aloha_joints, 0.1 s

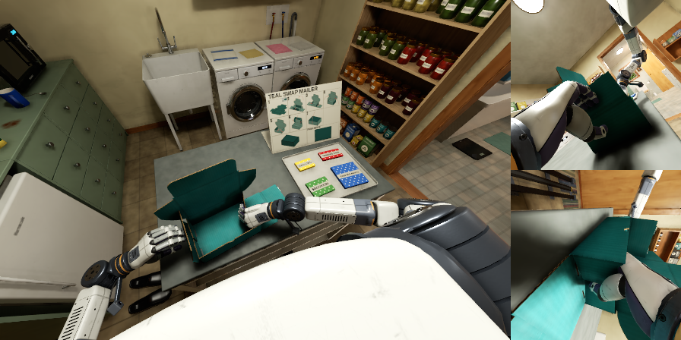R joints 7 53 -55 117 47 -20 -76, 390 -103 27, 72 19 -67, -27 96 -2, 0, tips 16 43 123, 20 56 125, 2 50 125, -12 47 121, -28 50 109. L joints -10 31 -9 89 131 -79 -106, 351 147 87, 9 -87 -48, -6 48 -88, 50, tips 15 -15 124, 21 -79 125, 4 -80 125, -13 -80 121, -27 -82 110. Torso joints 819. Base. Head -23 53. Camera 116 -27 683, 56 -24 -79, -39 -92 0
[-0.167, 0.535, -0.150, 1.555, 2.282, -1.386, -1.854, 0.52, 0.015, -0.015, 0.124, 0.021, -0.079, 0.125, 0.004, -0.080, 0.125, -0.013, -0.080, 0.121, -0.027, -0.082, 0.110, 0.116, 0.917, -0.952, 2.041, 0.818, -0.346, -1.335, 0.00, 0.016, 0.043, 0.123, 0.020, 0.056, 0.125, 0.002, 0.050, 0.125, -0.012, 0.047, 0.121, -0.028, 0.050, 0.109, 0.819, 0.000, 0.000, 0.000, -0.398, 0.921]

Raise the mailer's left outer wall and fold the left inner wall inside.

[-0.138, 0.529, -0.211, 1.652, 2.223, -1.264, -1.779, 0.52, 0.015, -0.015, 0.124, 0.021, -0.080, 0.125, 0.004, -0.080, 0.125, -0.013, -0.079, 0.121, -0.027, -0.082, 0.110, 0.129, 0.923, -0.986, 2.008, 0.842, -0.290, -1.376, 0.00, 0.020, 0.075, 0.104, 0.020, 0.034, 0.115, 0.004, 0.041, 0.120, -0.012, 0.044, 0.119, -0.028, 0.050, 0.109, 0.818, 0.000, 0.000, 0.000, -0.400, 0.920]
